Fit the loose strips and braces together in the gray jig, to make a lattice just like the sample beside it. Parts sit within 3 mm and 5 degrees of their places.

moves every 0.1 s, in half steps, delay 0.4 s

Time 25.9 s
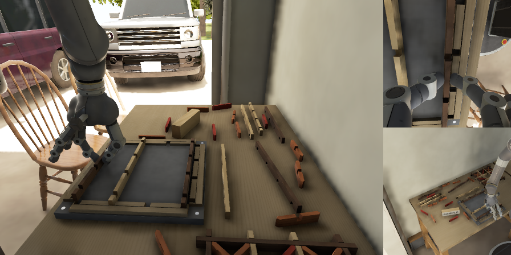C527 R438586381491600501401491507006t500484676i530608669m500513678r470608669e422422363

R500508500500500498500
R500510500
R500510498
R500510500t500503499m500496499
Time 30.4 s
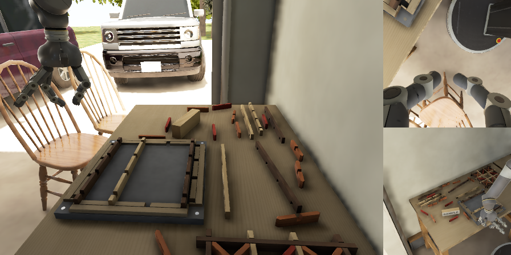C527 R399562428493600496414492449018t500478676i530625657m500520678r470623658e383408385

B496500557
B496500550
R502500500 B497500542
B498500534
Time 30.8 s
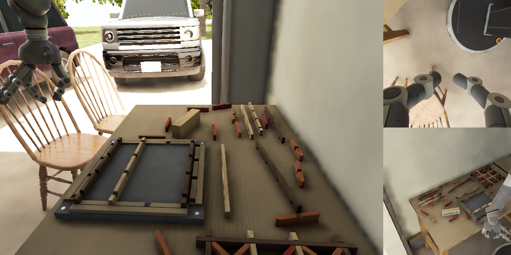C527 R380562437494600495426492433018t500478676i530625657m500520678r470625657e372408392

B498500525
R502500500 B499500516
B500500507
B504500498
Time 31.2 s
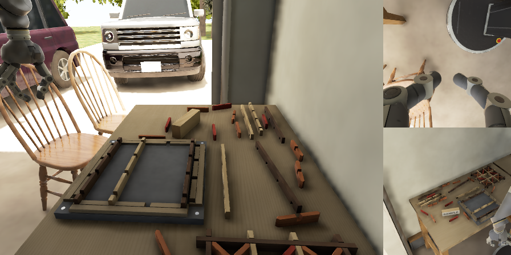C527 R362562442495600494440492420018t500478676i530625657m500520678r470625657e364408396

B514500489
B526499481
B537499472
R505502503 B546498467
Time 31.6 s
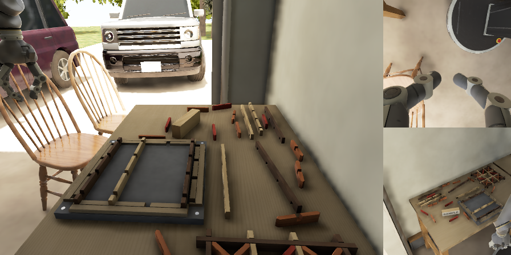C527 R357562443496600494445492417018t500478676i530625657m500520678r470625657e362408397

B554498462
B559497459
B562497457
R502500500 B563497457
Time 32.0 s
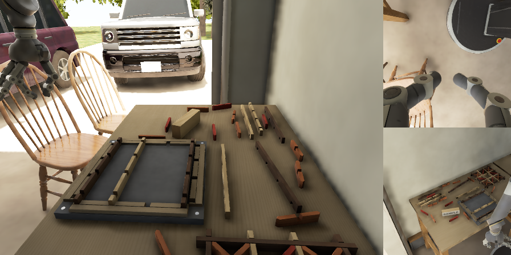C527 R368562450495600494441493420018t500478676i530625657m500520678r470625657e370408404

B563497458
B559497460
B554498464
B546498470
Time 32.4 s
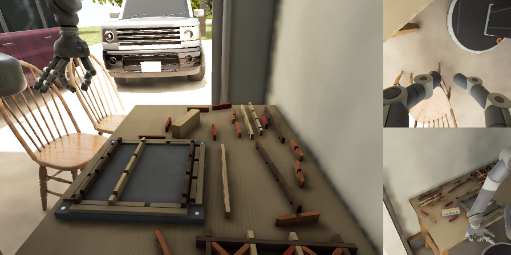C527 R393562464495600494432492427018t500478676i530625657m500520678r470625657e392408420

B537499475
B526499483
R496498499 B515499490
hold
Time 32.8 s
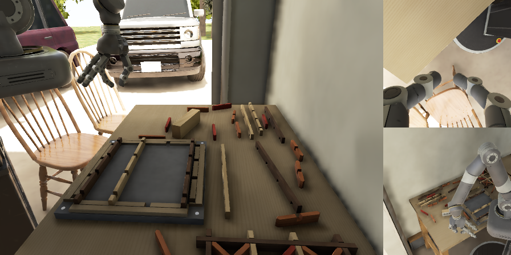C527 R427562479493600495422492438018t500478676i530625657m500520678r470625657e417408433

hold
hold
hold
hold
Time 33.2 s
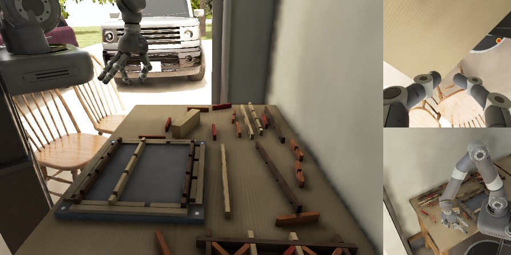C527 R442562483493600496419492442018t500478676i530625657m500520678r470625657e429408439

hold
hold
R518502498500502500500
R542506495498506502500
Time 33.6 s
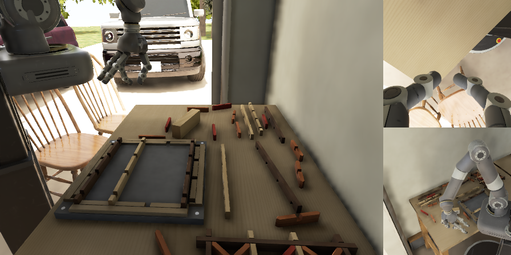C527 R441562483493600496419492442018t500478676i530625657m500520678r470625657e429408439

R574510491498512502500
R600512489498518502500
R614514488498520502500
R618516485498520502500
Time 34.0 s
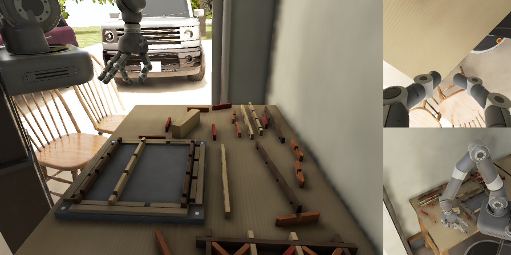C527 R443562483494600496418492443018t500478676i530625657m500520678r470625657e430408439

R618516485498520502500e571536489
R618514485498518502500e584544472
R618514485498518502500e588550461
R618516485498520502500e582554462
